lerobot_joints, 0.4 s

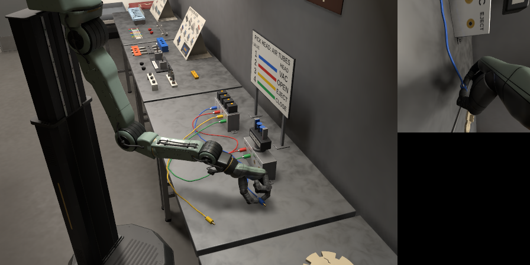R joints 3 12 86 12 -42 -72, 742 -24 911, 55 -45 -70, 65 76 2, 3, tips 22 39 128, 25 69 131, 8 54 76, -14 51 68. Torso joints 745. Base. Camera 956 -1050 1862, -34 77 -53, 92 38 -4
{"j1.pos": 2.8, "j2.pos": 12.2, "j3.pos": 86.3, "j4.pos": 11.8, "j5.pos": -42.5, "j6.pos": -72.5, "grip.pos": 3, "thumb_x.pos": 22.5, "thumb_y.pos": 39.4, "thumb_z.pos": 128.3, "index_x.pos": 24.8, "index_y.pos": 69.2, "index_z.pos": 130.8, "middle_x.pos": 8.4, "middle_y.pos": 54.2, "middle_z.pos": 76.4, "ring_x.pos": -13.7, "ring_y.pos": 51.3, "ring_z.pos": 67.8, "t1.pos": 744.5, "forward.pos": 0.0, "left.pos": 0.0, "turn_left.pos": 0.0}

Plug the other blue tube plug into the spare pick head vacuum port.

{"j1.pos": 10.3, "j2.pos": 10.9, "j3.pos": 88.4, "j4.pos": 36.0, "j5.pos": -53.9, "j6.pos": -102.1, "grip.pos": 0, "thumb_x.pos": 23.5, "thumb_y.pos": 47.4, "thumb_z.pos": 124.4, "index_x.pos": 25.7, "index_y.pos": 61.2, "index_z.pos": 125.8, "middle_x.pos": 8.4, "middle_y.pos": 54.4, "middle_z.pos": 76.1, "ring_x.pos": -13.6, "ring_y.pos": 51.3, "ring_z.pos": 67.5, "t1.pos": 744.5, "forward.pos": 0.2, "left.pos": 0.0, "turn_left.pos": 0.0}
